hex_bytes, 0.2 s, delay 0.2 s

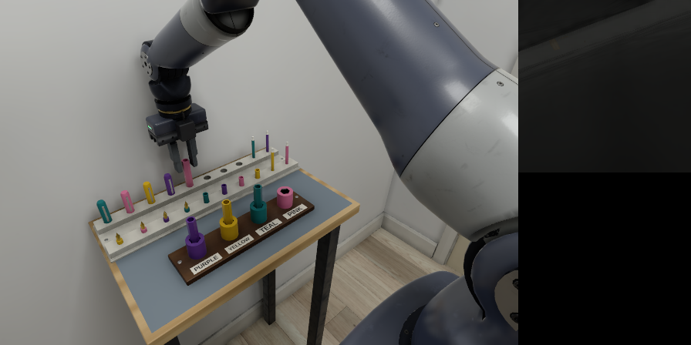R -172 375 583, 0 100 0, 79 0 61, 26. Base. Camera 434, -2 57 82, 100 3 0

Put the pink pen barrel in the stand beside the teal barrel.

800800800800800800FFF800800800
